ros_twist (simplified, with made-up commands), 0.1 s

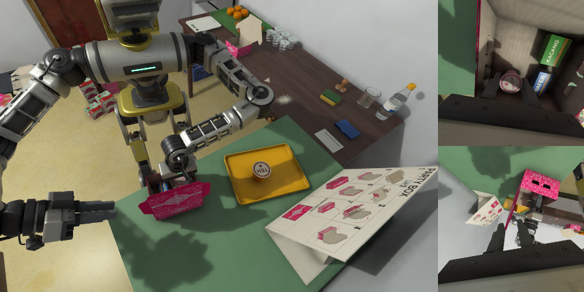R 506 -159 1046, 3 87 -50, -86 -24 -46, 27. L 399 26 867, 0 0 -100, 1 -100 0, 43. Base. Camera 735 -5 1570, -51 25 -82, 34 94 7

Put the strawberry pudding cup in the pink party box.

right_twist: {linear: {x: 0.000, y: 0.000, z: 0.000}, angular: {x: 0.00, y: 0.00, z: 0.00}}
right_gripper: {position: 0.027}
left_twist: {linear: {x: 0.000, y: 0.000, z: 0.000}, angular: {x: 0.00, y: 0.00, z: 0.00}}
left_gripper: {position: 0.052}
cmd_vel: {linear: {x: 0.000, y: 0.000}, angular: {z: 0.00}}
